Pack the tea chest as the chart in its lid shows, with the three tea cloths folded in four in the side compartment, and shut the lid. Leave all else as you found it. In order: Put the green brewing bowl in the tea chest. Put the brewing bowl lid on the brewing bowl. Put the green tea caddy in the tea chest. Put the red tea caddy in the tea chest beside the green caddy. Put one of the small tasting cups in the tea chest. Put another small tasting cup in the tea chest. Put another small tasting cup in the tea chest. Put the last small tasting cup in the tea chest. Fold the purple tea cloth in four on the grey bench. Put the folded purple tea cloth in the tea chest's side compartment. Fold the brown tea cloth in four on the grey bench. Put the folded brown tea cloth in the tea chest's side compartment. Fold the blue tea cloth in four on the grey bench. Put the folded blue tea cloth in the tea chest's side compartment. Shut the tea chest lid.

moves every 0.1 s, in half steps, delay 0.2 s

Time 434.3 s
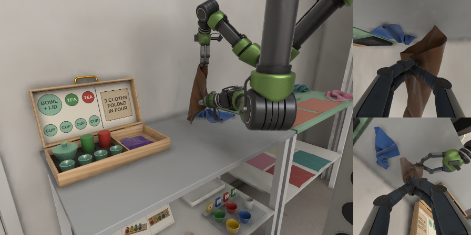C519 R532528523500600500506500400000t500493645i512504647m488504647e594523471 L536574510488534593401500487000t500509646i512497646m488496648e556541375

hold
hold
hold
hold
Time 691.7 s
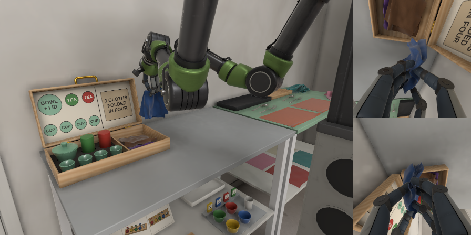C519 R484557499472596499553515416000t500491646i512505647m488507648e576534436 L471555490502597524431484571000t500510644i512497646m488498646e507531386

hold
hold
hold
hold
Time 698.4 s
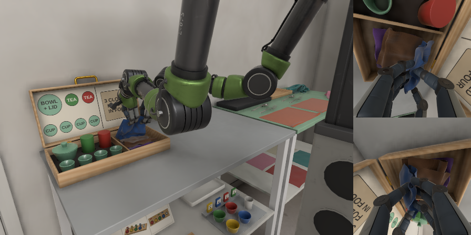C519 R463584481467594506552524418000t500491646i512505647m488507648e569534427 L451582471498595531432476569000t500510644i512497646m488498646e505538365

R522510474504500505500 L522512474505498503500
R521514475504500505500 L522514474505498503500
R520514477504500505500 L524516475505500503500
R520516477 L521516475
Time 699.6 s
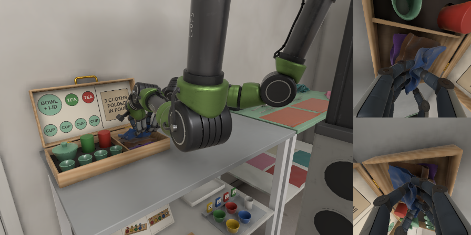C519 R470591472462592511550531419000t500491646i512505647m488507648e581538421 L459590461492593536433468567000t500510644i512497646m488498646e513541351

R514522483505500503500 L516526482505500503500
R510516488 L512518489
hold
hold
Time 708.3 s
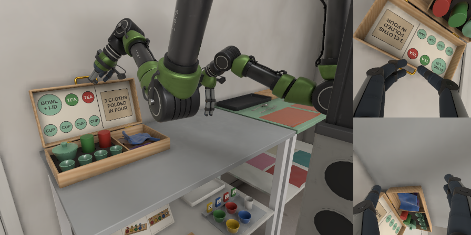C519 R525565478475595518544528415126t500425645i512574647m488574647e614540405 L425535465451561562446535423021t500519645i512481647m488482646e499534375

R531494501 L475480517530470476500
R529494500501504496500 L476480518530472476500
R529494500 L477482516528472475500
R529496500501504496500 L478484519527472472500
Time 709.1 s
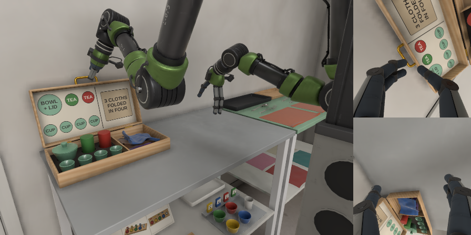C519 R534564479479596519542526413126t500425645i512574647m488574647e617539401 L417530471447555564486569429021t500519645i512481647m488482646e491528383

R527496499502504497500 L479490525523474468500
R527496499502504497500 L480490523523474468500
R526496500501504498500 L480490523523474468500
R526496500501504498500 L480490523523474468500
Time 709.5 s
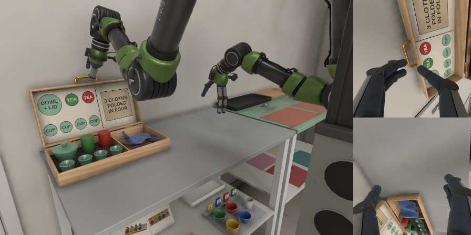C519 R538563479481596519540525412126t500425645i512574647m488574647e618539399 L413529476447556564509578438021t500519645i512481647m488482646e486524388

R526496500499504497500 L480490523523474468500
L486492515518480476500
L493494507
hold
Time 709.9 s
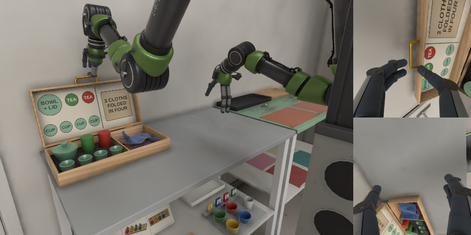C519 R542563480483597520539525411126t500425645i512574647m488574647e620538397 L410527480448558563532582452021t500519645i512481647m488482646e481520391

hold
hold
L493506507495502497500
L484512518492502495500
L477518528489500491500
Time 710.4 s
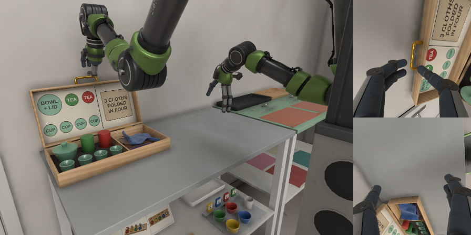C519 R543563480484597520538525411126t500425645i512574647m488574647e620538397 L409527480448558563537582455021t500519645i512481647m488482646e479519392

L475520531489500491500
L475520531488500490500
L477520528489500491500
L484512518492500495500
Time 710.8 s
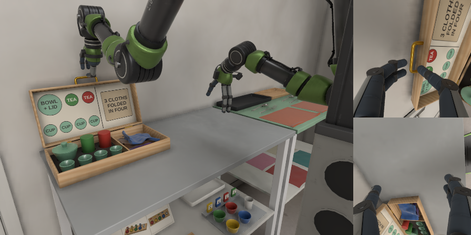C519 R543563480484597520538525411126t500425645i512574647m488574647e620538397 L406530484451563560540578451021t500519645i512481647m488482646e476514396

L493506507495500497500
hold
hold
hold
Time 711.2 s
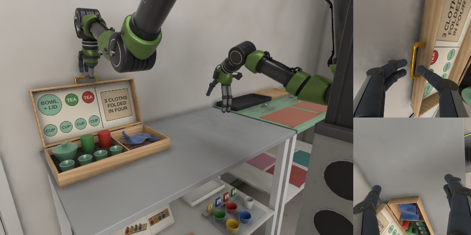C519 R543563480484597520538525411126t500425645i512574647m488574647e620538397 L403533488454568557543573447021t500519645i512481647m488482646e472507400

hold
L499502502t500496499i500503499m500502500
L498506506498500499500t500498500i500502500
L497508508498500496500t500496499i500503499
L496508509496500495500t500500501i500501500
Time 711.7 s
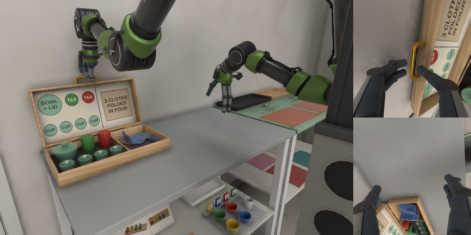C519 R543563480484597520538525411126t500425645i512574647m488574647e620538397 L403533488454568557543573447019t500518645i512482646m488482646e472507400

L497508508t500501500
L496508507497500498500
L496508507t500501500
L496508507497500498500
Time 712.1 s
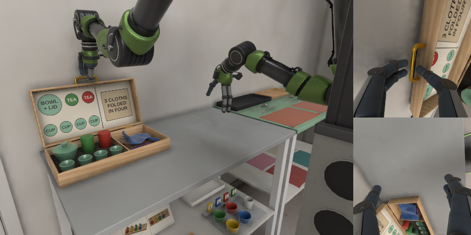C519 R543563480484597520538525411126t500425645i512574647m488574647e620538397 L402535490455570555545571445017t500517645i512484646m488483646e470504402

L497508508
L497508508
L498506506
L499502502
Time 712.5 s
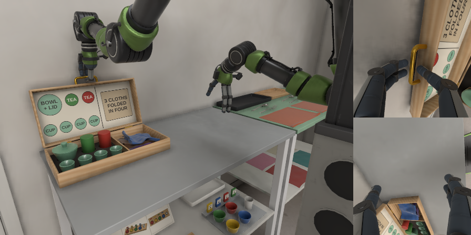C519 R543563480484597520538525411126t500425645i512574647m488574647e620538397 L401536491456572554545570444017t500518645i512484646m488483646e470502404

hold
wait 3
Lt500495500i500504500m500504500
hold
Lt500495500m500504500
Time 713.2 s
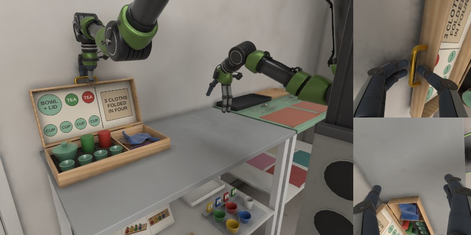C519 R543563480484597520538525411126t500425645i512574647m488574647e620538397 L401537492456572554545570444017t500518645i512484646m488483646e469501404

Lt500495500i500504500m500504500
Lt500499500i500504500m500504500
Lt500501500m500504501
Li500504500m500499500
Lt500493498i500503499m500503499
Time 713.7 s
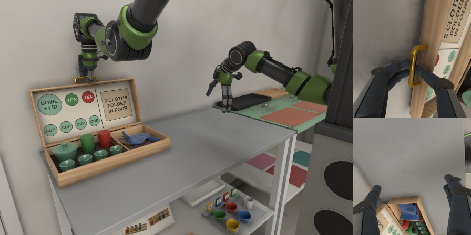C519 R543563480484597520538525411126t500425645i512574647m488574647e620538397 L401537492456572554545570444007t500513646i512489647m488489647e469501404

Lt500486494i500506497m500507496
Lt500483493i500510495m500511495
Li500511495m500511495
hold
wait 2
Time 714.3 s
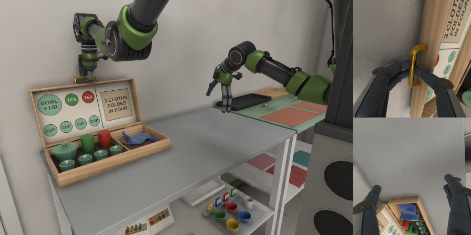C519 R543563480484597520538525411126t500425645i512574647m488574647e620538397 L401537492456572554545570444003t500511645i512490646m488490646e469501404

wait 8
L503494495
hold
hold
L502494497
hold
hold
L508492488
L515488481503500502500
L519486474
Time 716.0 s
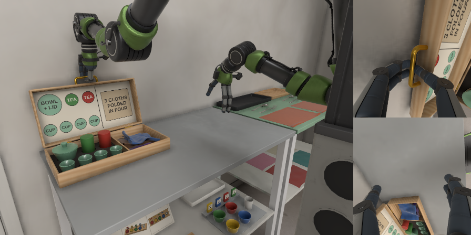C519 R543563480484597520538525411126t500425645i512574647m488574647e620538396 L401537492456572554545570444003t500511645i512491646m488490646e469501404

L522486474505500503500
L523488472505500503500
L523486472506500506500
L523488472
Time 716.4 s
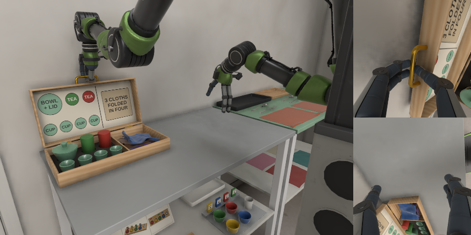C519 R543563480484597520538525411126t500425645i512574647m488574647e620538396 L403536489455571555545571445003t500511645i512491646m488490646e471506401

L523488472504500505500
L524488470505500503500
L524490470505500503500
L524490470505500503500
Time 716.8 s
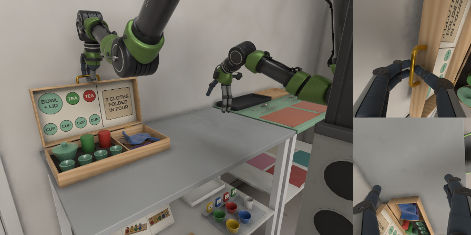C519 R543563480484597520538525411126t500425645i512574647m488574647e620538397 L406535485453568557543574447003t500511645i512491646m488491646e475513397

L523492472505500503500
L523492472505500503500
L523492472505500503500
L523494472
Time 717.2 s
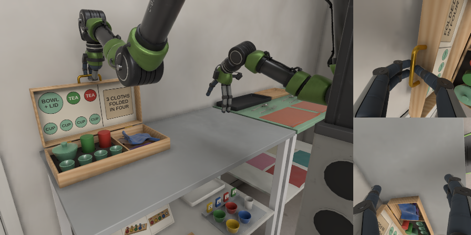C519 R543563480484597520538525411126t500425645i512574647m488574647e620538397 L410534481452565559541576450003t500512645i512491646m488491646e479518393

L523494472504500505500
L523494472
L524494470504500505500
L524494470
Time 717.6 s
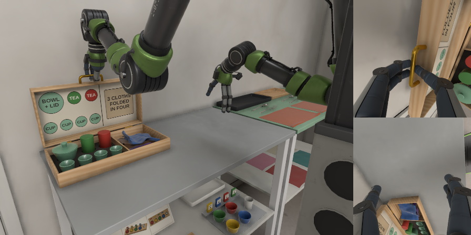C519 R543563480484597520538525411126t500425645i512574647m488574647e620538397 L413534477451563560540578451003t500512646i512491646m488491645e482522389

L523496472503500502500t500484492i500509496m500508497
L518496480
hold
L507494493
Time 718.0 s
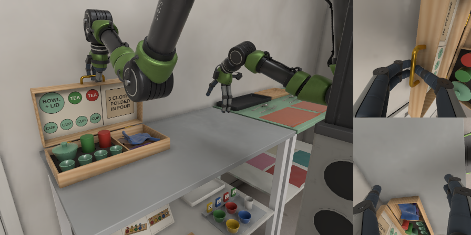C519 R543563480484597520538525411126t500425645i512574647m488574647e620538397 L416533473450561561538579453003t500512646i512492645m488491645e484524386

hold
hold
R504498498
L508496491502500501500
L516500482503500502500
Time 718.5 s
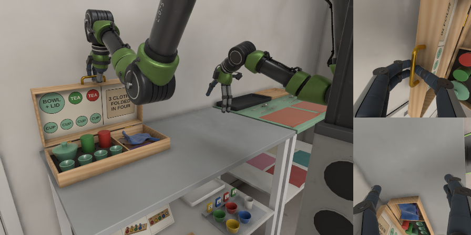C519 R543563480484597520538525411126t500425645i512574647m488574647e620538397 L417534472450561562538579453003t500512646i512492645m488491645e485525384

L526504471504500505500
L532506466506500506500
L533506464
L533506464
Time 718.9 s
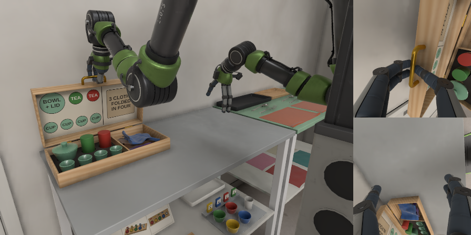C519 R543563480484597520538525411126t500425645i512574647m488574647e620538396 L418534470449559562538580454002t500511645i512492645m488491646e487527382

L533508464503500502500
L533508464
L531508463
L531506463502500501500
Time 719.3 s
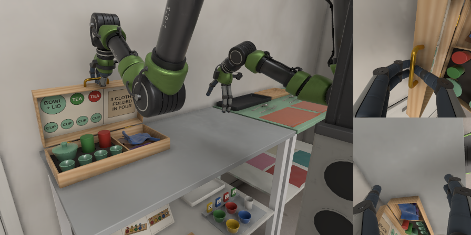C519 R543563480484597520538525411126t500425645i512574647m488574647e620538396 L423536465448557564536582456000t500509644i512492645m488492645e491531376

L532506461502500501500t500488495i500506498
L531508463
L533510464503500502500
L533512464t500488494i500506497
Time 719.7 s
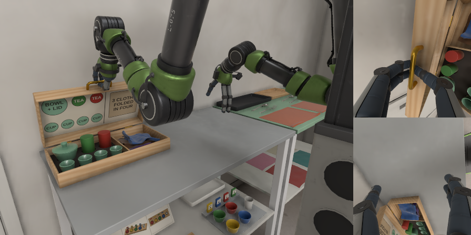C519 R543563480484597520538525411126t500425645i512574647m488574647e620538396 L428539459448556564535583457000t500508644i512494645m488494645e497535369

L533510464
L531512463
L530512465
L532514466
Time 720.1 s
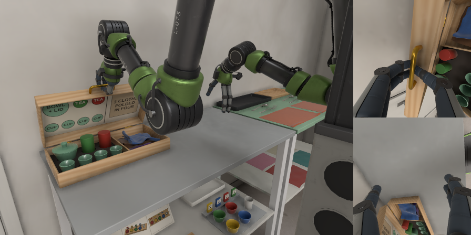C519 R543563480484597520538525411126t500425645i512574647m488574647e620538396 L432541453447555565535584458000t500508644i512494645m488494645e502538363

L533516464
L533518464
L532518466
L532518466
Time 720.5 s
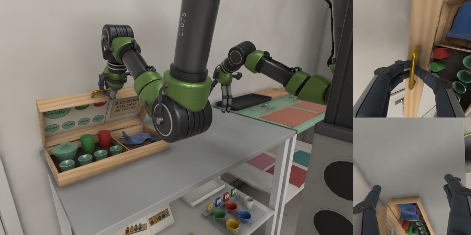C519 R543563480484597520538525411126t500425645i512574647m488574647e620538396 L435545449447555565535584458000t500508644i512494645m488494645e505539359

L529520466501500503500m500504498
L529520466i500505498
L529522466
L529522466
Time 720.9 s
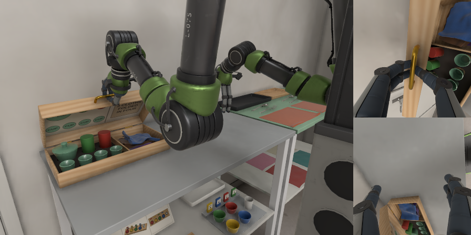C519 R543563480484597520538525411126t500425645i512574647m488574647e620538396 L439549445447554565535584458000t500508644i512495645m488494645e510540353

L526518471
hold
L513502487
hold
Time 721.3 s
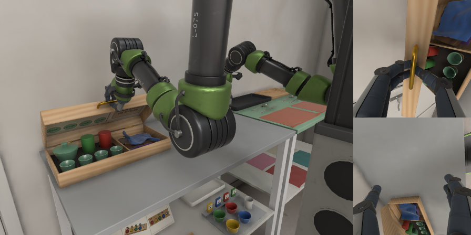C519 R543563480484597520538525411126t500425645i512574647m488574647e620538396 L443553440447554565534584458000t500508644i512495645m488494645e515541346

hold
hold
L512504489
L515514484503502499500
